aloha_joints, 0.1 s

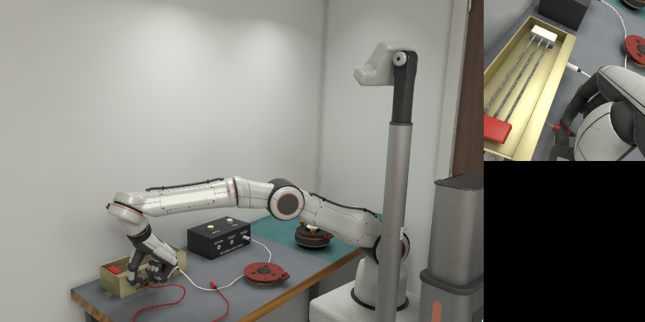R joints -64 58 38 -64 126 110, 456 593 885, 18 24 -95, 7 -97 -23, 0, tips 27 52 155, 27 77 157, 9 64 88, -14 62 79, -32 59 72. Torso joints 415. Camera -605 1065 1489, 77 -60 -20, -62 -79 1
[-1.119, 1.006, 0.658, -1.124, 2.193, 1.919, 0.00, 0.027, 0.052, 0.155, 0.027, 0.077, 0.157, 0.009, 0.064, 0.088, -0.014, 0.062, 0.079, -0.032, 0.059, 0.072, 0.415]

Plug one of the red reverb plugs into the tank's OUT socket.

[-1.114, 1.023, 0.628, -1.137, 2.209, 1.899, 0.00, 0.030, 0.070, 0.145, 0.030, 0.061, 0.147, 0.009, 0.064, 0.087, -0.014, 0.062, 0.079, -0.031, 0.060, 0.071, 0.415]
